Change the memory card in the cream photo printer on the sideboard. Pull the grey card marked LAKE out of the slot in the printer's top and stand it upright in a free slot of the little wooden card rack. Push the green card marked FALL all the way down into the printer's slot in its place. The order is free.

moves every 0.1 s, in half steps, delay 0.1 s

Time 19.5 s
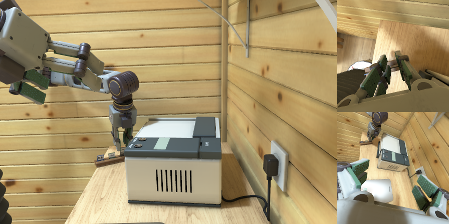C514 R460518369542560568590478463112e411545255 L455588489485594531589500545023e379527526

hold
L497492499
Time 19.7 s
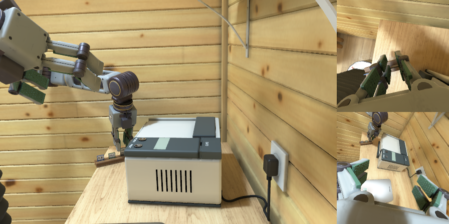C514 R460518369542560568590478463112e411545255 L455589489485594530589500545023e379528526

L497482497
hold
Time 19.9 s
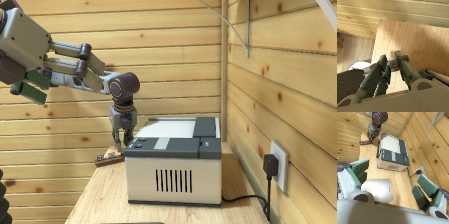C514 R460518369542561568590479463112e411545255 L455589489484594530589501545023e379527526

hold
L499500498
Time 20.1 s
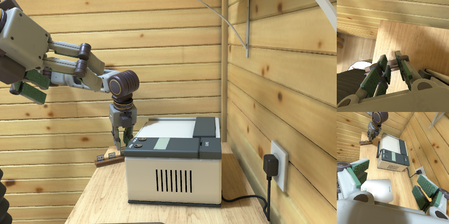C514 R460518369542560568590479463112e411545255 L455588489485594530589500545023e379527526

L500504500
L499508498
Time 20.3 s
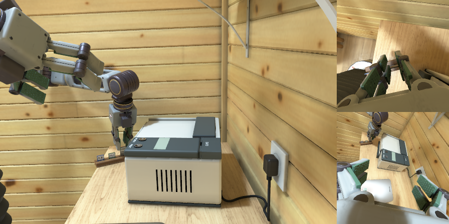C514 R460518369542560568590478463112e411545255 L455588489484594530589500545023e379527526

L497508499
hold
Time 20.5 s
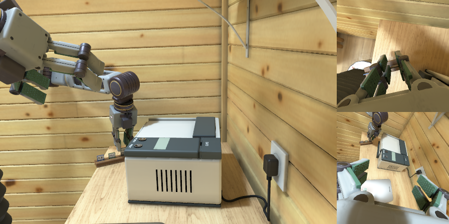C514 R460518369542561568590479463112e411545255 L455589489484594530589500545023e379528526

hold
hold
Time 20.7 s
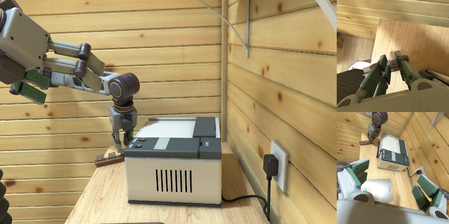C514 R460518369542561568590479463112e411545255 L455590489484594530589500545023e379528526

L497506499
L497512499
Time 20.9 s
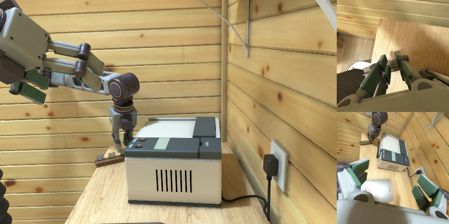C514 R460518369542560568590479463112e411545255 L455590489485594530589500545023e379528526

L499510498
L499502498
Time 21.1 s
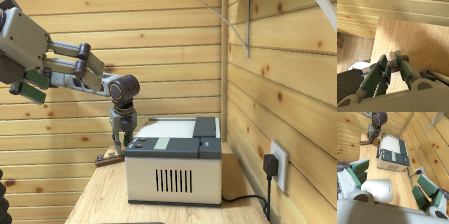C514 R460518369542560568590479463112e411545255 L455591489484594530589500545023e379528526

hold
hold
L497502499500500500510
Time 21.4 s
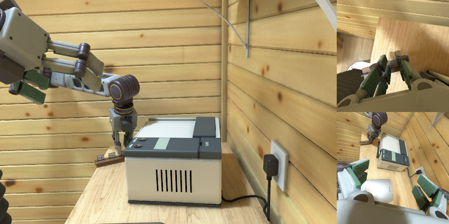C514 R460518369542560568590479463112e411545255 L455591489485594530589500545023e380528526

L497502499500500500504
L497496499
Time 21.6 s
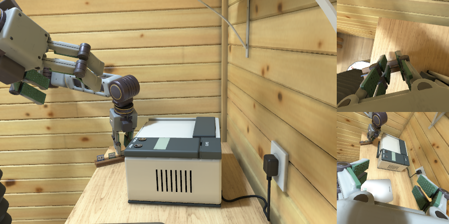C514 R460518369542561568590479463112e411545255 L455592489484594530589500545030e380528526

L497480499
L492472494
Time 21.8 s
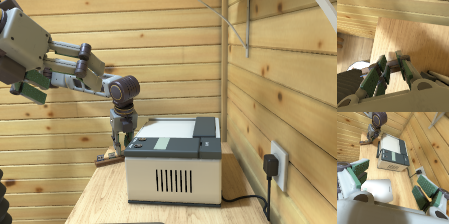C514 R460518369542561568590479463112e411545255 L455592489484594530589500545027e380528526

L482470491
L470478487
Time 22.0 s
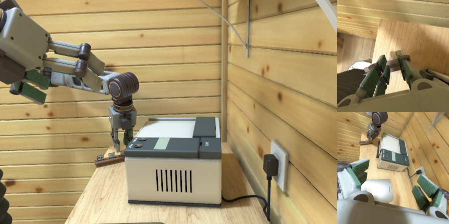C514 R460518369542561568590479463112e411545255 L454589488485594530589500545027e379528526

L462488483
L462496483
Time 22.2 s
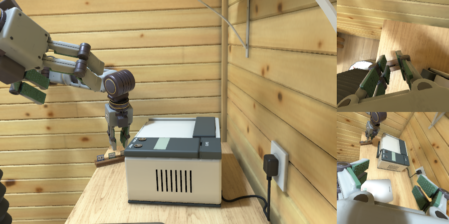C514 R460518369542560568590479463112e411545255 L451587487485594530589500545027e378526527

L473498488
L482498491
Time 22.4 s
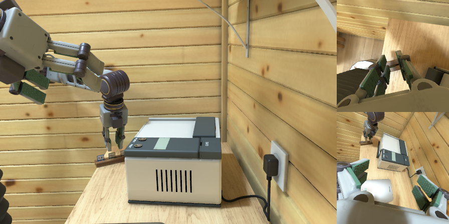C514 R460518369542560568590479463112e411545255 L448587486485594531589500545027e376524528

L487498494
L492498496
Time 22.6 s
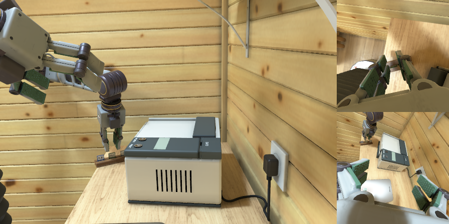C514 R460518369542560568590479463112e411545255 L446587485485594531589500545027e375523528

hold
L497496497
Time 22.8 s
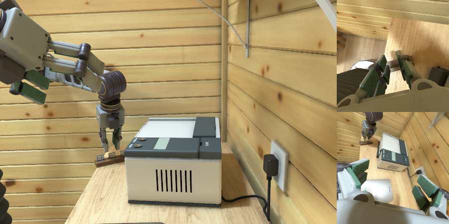C514 R460518369542561568590479463112e411545255 L446587485484594530589500545027e374523528

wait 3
L497506499
L497516499
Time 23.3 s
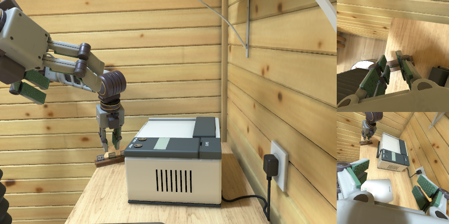C514 R460518369542561568590479463112e411545255 L446587485484594530589500545027e375523528

L497518497
L497514499
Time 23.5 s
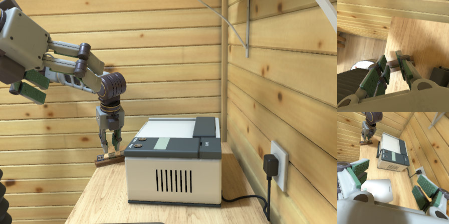C514 R460518369542560568590479463112e411545255 L445589485484594530589500545027e375524528

L497506499
hold
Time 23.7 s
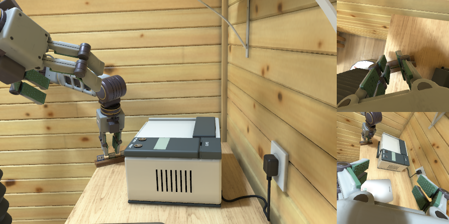C514 R460518369542561568590479463112e411545255 L445591485484594530589500545027e375524528

hold
L497498499499500498473
